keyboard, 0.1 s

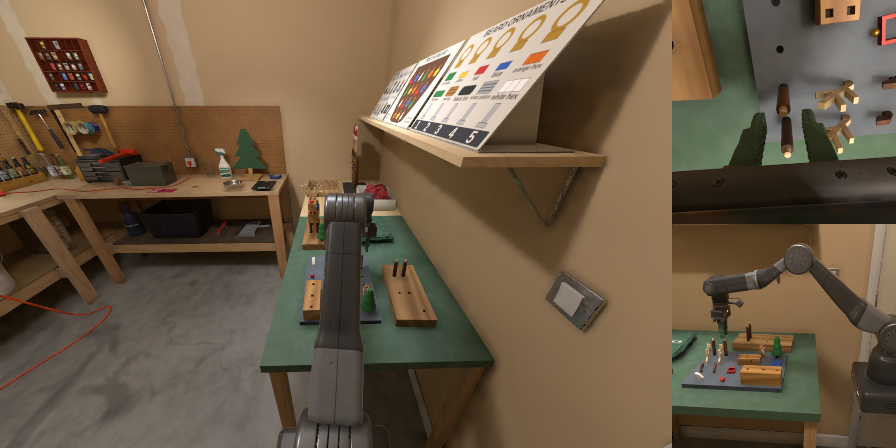R 114 566 825, 0 100 0, -100 0 -3, 34. Base. Camera 693, 0 47 88, 100 0 0

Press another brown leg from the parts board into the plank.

> f13
